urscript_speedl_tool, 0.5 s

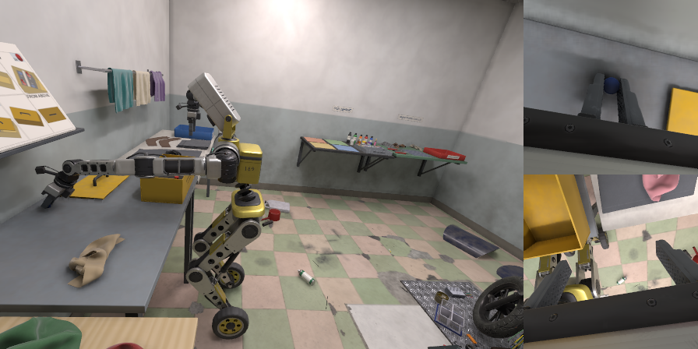R -380 319 1438, 0 100 0, -13 0 99, 110. L -803 563 868, -59 81 -6, -10 0 100, 18. Base. Camera 1400, 5 35 94, 99 -13 0

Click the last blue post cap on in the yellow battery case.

speedl(in_tool([0.000, 0.000, 0.000, 0.00, 0.00, 0.00]), a=5) # right
rq_move(0) # right
speedl(in_tool([0.007, 0.003, -0.079, 0.00, 0.00, 0.00]), a=5) # left
rq_move(255) # left
set_base([0.000, 0.000, 0.000])
